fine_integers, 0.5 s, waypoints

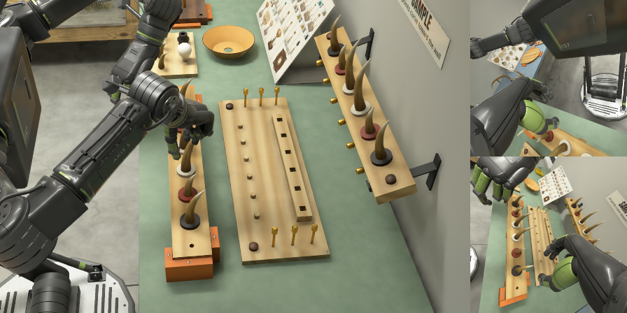R 438 -210 302, -1 0 -100, 57 82 -1, 38, tips 15 20 124, 24 73 125, 6 73 125, -10 40 66, -21 39 60. L 331 1 260, 1 0 -100, 71 70 1, 38, tips 14 -20 125, 24 -74 125, 6 -74 125, -10 -40 66, -21 -39 60. Base. Camera 419 -1076 1089, 10 72 -69, 99 -12 2
43764,-21011,30205,-9315,-29957,82,3793,1495,2044,12416,2388,7336,12527,583,7338,12547,-976,3997,6582,-2123,3893,5956,33083,61,26017,12065,28957,75,3822,1449,-2044,12456,2410,-7379,12482,595,-7354,12507,-999,-4023,6593,-2145,-3934,5972,0,0,0

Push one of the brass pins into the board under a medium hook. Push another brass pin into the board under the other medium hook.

48343,-21738,25634,-10910,-29384,47,2679,1557,2847,12317,2289,6702,12480,581,6602,12450,-980,3987,6577,-2085,3903,5932,38480,5025,23387,7155,30583,127,2119,1569,-3360,12207,2312,-6498,12418,593,-6570,12360,-1001,-4019,6488,-2134,-3934,5879,0,-5,1
